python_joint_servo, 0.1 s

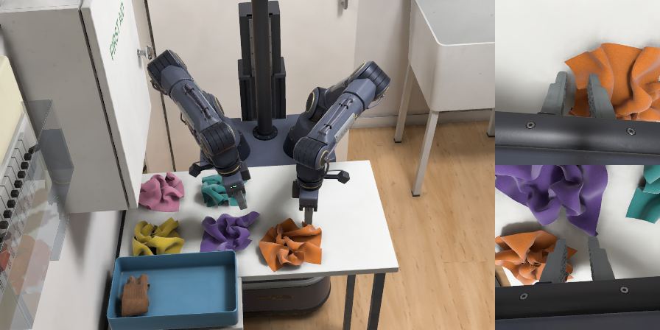R joints -11 31 13 73 -14 80 -73, 513 -87 984, 0 21 -98, -99 -13 -3, 24. L joints -2 41 32 72 -38 84 -63, 534 92 932, 0 -1 -100, 99 -17 0, 24. Torso joints 395. Base. Camera 1709 -53 2169, -75 -1 -66, 3 100 -5
right.servo_j([-0.186, 0.539, 0.222, 1.277, -0.250, 1.390, -1.272])
right.gripper.move(0.024)
left.servo_j([-0.033, 0.723, 0.559, 1.254, -0.662, 1.466, -1.096])
left.gripper.move(0.024)
torso.move(0.395)
base.move(0.000, 0.000, 0.000)

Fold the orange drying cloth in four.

left.servo_j([-0.018, 0.733, 0.552, 1.280, -0.670, 1.430, -1.104])
left.gripper.move(0.027)
